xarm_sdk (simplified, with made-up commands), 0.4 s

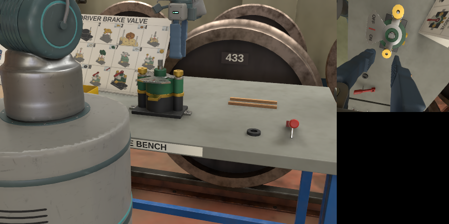R 469 -265 1039, 0 0 -100, 97 -23 0, 43. Camera -670 -272 1251, 94 3 -33, 4 -100 1
arm.set_servo_cartesian([468.8, -264.5, 1038.9, -179.8, -0.2, 76.5])
arm.set_gripper_position(408)

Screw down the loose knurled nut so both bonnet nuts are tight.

arm.set_servo_cartesian([467.2, -266.8, 988.6, -179.8, 0.1, 76.2])
